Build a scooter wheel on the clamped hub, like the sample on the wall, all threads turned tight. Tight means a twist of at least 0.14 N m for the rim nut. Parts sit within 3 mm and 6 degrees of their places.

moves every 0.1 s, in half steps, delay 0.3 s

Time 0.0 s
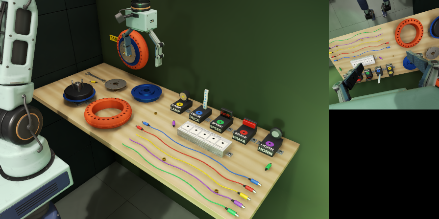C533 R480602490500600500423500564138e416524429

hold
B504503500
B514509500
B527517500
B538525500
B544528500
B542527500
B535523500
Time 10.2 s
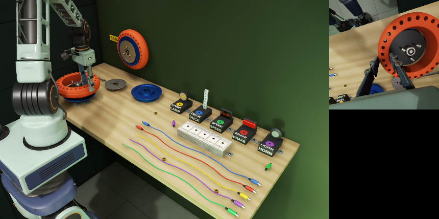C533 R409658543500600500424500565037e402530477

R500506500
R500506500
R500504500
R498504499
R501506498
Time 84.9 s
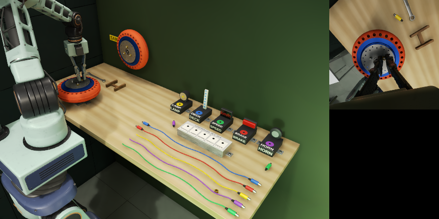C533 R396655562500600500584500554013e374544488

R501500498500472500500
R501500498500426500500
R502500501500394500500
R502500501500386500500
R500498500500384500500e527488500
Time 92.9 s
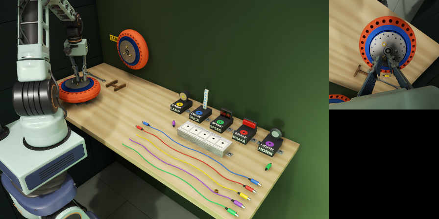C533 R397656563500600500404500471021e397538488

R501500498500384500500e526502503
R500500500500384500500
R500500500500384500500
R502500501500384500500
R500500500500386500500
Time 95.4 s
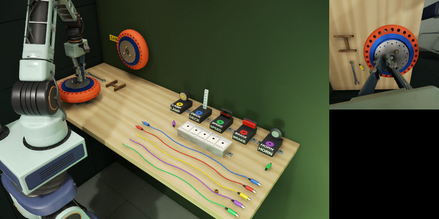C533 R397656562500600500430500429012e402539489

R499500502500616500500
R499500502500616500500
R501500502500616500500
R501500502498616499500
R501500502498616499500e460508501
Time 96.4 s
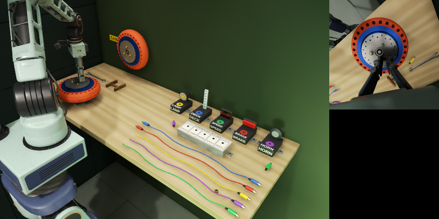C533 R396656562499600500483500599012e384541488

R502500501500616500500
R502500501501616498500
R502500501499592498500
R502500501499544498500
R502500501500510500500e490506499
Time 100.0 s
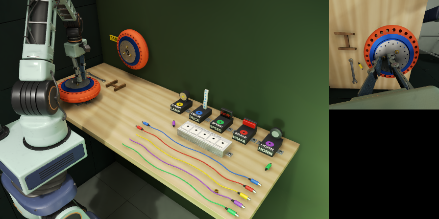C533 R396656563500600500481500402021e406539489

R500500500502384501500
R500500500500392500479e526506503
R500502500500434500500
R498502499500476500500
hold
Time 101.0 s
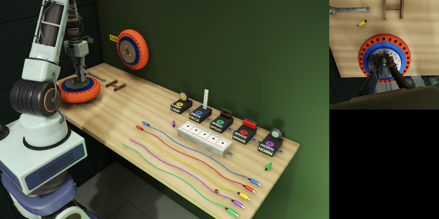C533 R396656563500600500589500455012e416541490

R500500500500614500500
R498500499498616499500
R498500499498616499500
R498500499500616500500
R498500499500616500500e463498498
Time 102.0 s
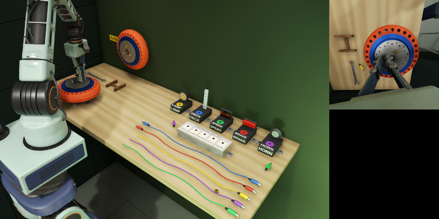C533 R397656562500600500429500430012e401539489

R499500504500614500500
R501500504500616500500e462506502
R501500502500616500500
R501500502500616500500
R501500502498616499500
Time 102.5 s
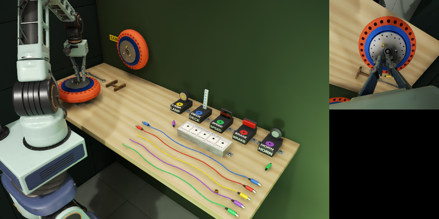C533 R396656562500600500402500519012e392539488

R501500502499616498500
R501500502501616498500
R501500502501618498500
R504500501501618498500e460514501
R502500501501614498500
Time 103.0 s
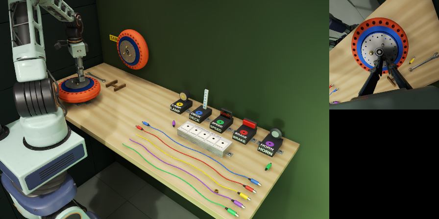C533 R396656562500600500471500596012e384541488

R502500501500616500500
R502500501498608499500
R502500501499566498500
R502500501501526498500
hold
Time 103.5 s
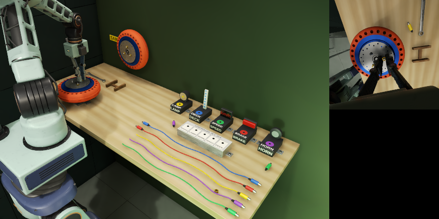C533 R396656563499600500571500570012e374545488

hold
R502500501500498500510
R502500501500498500509
hold
hold
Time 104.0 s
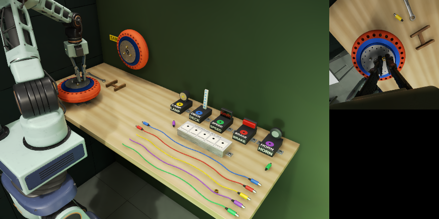C533 R396656563500600500584500554013e373545488

R499500498500492500500
R499500498500454500500
R500498500500412500500
R502498501500392500500
R500500500500388500500e527488500
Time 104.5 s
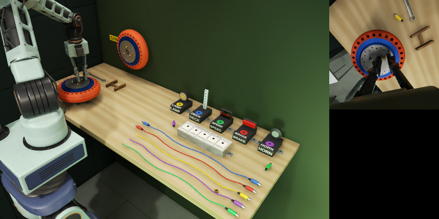C533 R396656563500600500580500560021e375544488

R498500499500390500500
R498500499500390500500
R502500501500390500500
R502500501500388500500
R500500500499388502500
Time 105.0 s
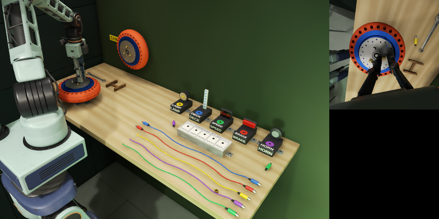C533 R396656563500600500493500600021e383541488

R500500500499390502500
R499500502500390500500
R500500500502390501500e525496499
R500500500500388500500
R501500498500390500500
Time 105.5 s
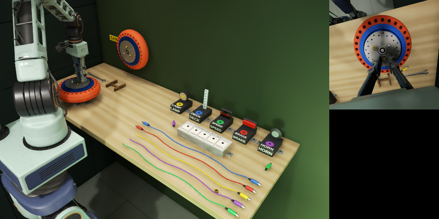C533 R397656563500600500410500544021e392539489

R500500500500388500500
R500500500500390500500
R500500500500388500500
R500500500499388502500
R500500500499390502500
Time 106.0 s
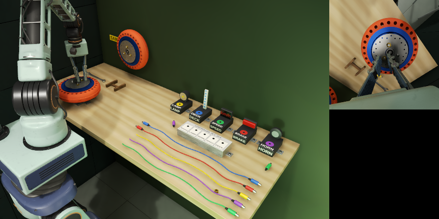C533 R396656563500600500417500444021e400539489

R500500500500396500479
R500502500500434500500
R500502500500478500500
hold
hold
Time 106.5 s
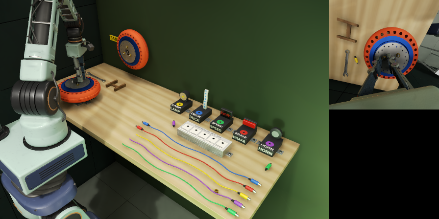C533 R396656563500600500501500400014e408539489

R500500500
R500500500500508500500e490498499
R500500500500546500500
R500500500500588500500
R500500500500610500500
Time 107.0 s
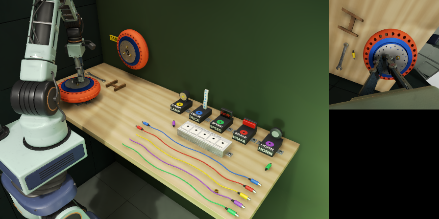C533 R396656563500600500503500400012e407539489

R500500500500612500500
R499500502498612499500
R499500502498612499500
R499500502501614498500
R499500502501612498500
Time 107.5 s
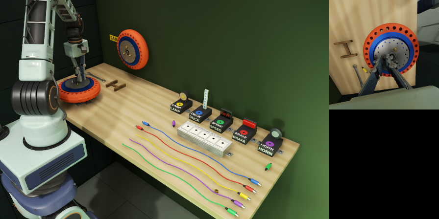C533 R396656562499600500427500432012e400539489

R499500502500612500500e463504498
R501500502500614500500
R501500502500614500500
R501500502500612500500
R501500502499610498500
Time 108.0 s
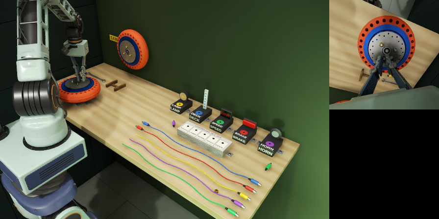C533 R396656562500600500405500530012e391539488

R501500502499612498500
R501500502500612500500
R502500501500614500500
R502500501501614498500e459514498
R502500501501608498500
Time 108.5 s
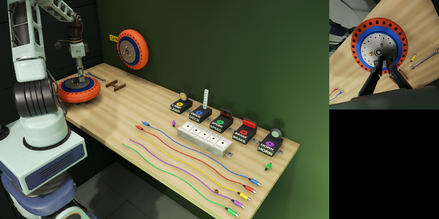C533 R396656562499600500490500599012e383541488

R501500502499580498500
R501500502498550499500
R502500501500538500500
R502500501501534498500
R502498501501534498500
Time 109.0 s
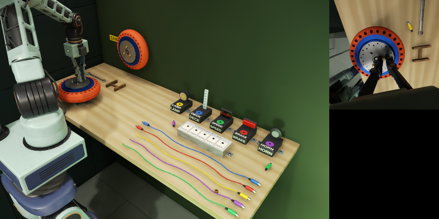C533 R396656562500600499563501577012e375544489

R502498501500534500500
R502498501500534500500
R500498500500534500500
R500498500501534498500
R500498500501534498500
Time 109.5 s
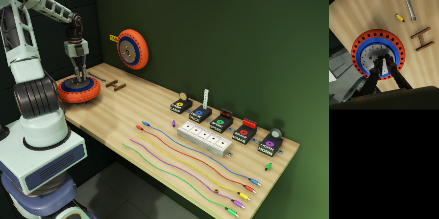C533 R396656562499600500587501550012e373545489

R500500500500492500500
hold
hold
hold
hold
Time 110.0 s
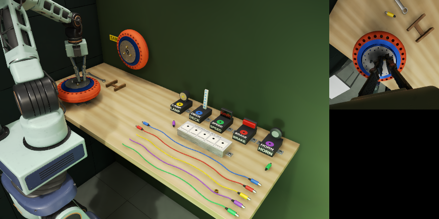C533 R396656563500600500591500541012e372546488

R500500500500498500510
R500500500500498500509
hold
hold
hold
hold
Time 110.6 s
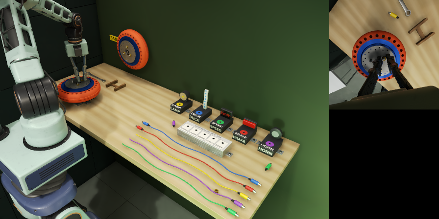C533 R396656563500600500591500542021e372546488

R504478495500500500506
R512458487
R533462464500498500500
R554478443499496502500
R568492432500496500500
R573502427500496500500
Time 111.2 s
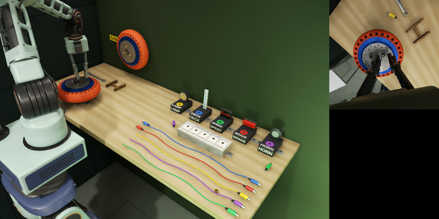C533 R400650559500600500591500542027e374541484

R572508425498496499500
R574508426498496499500
R574506426498494499500
R574506424498494499500e533478474
R574506426500494500500e530482475
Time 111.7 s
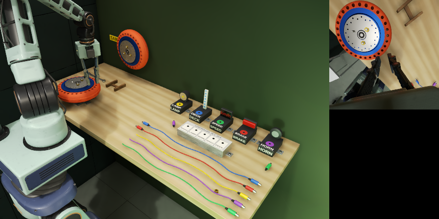C533 R419650539499600500589501546027e384531475

R574508426501494498500e534482476
R574508424499496498500e538484478
R572506425498496499500e537488481
R574506426498494499500
R574506426498494499500
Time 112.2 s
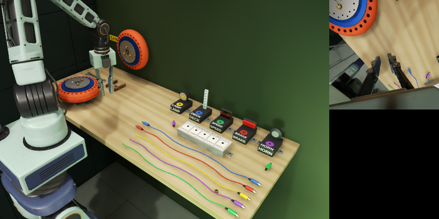C533 R441652516499600500586500551027e394526468

R574508426499494498500
R572508425499494498500
R574506426500494500500
R574506426500494500500
R574508426499494498500
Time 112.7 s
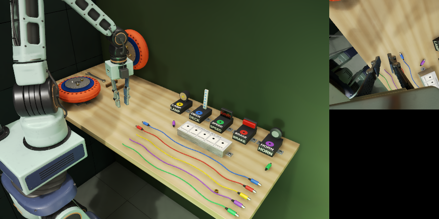C533 R461654495499600500583500556027e405524464

R571508427499494498500
R571506427498494499500
R574506426498494499500
R574508426501494498500
R574508424501494498500
